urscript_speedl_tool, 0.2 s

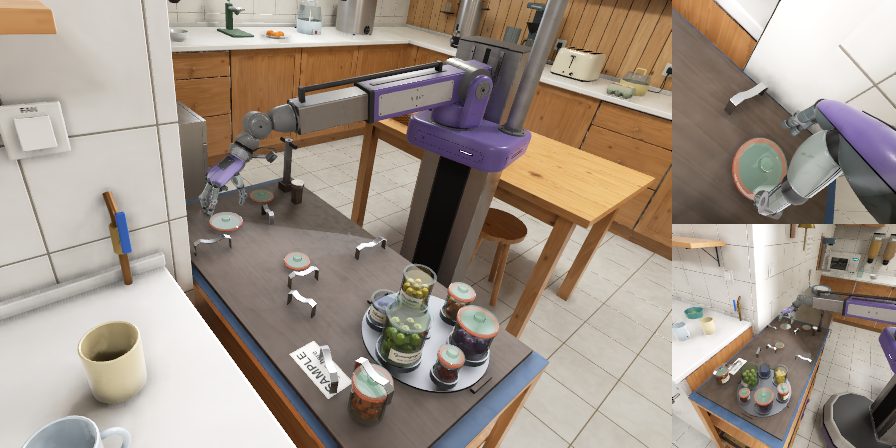R -231 599 973, 1 100 0, -72 1 -69, 87, tips 15 -3 122, 24 98 121, 6 99 123, -8 31 78, -18 32 70. Base. Camera 674, 6 54 84, 99 -11 0

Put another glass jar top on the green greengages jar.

speedl(in_tool([0.001, -0.001, -0.003, 0.00, 0.00, 0.00]), a=5)
rq_move(5)
set_thumb([0.000, -0.020, 0.000])
set_index([0.000, 0.014, -0.006])
set_middle([0.000, 0.019, 0.000])
set_ring([0.000, 0.000, 0.000])
set_little([0.000, 0.000, 0.000])
set_base([0.000, 0.000, 0.00])
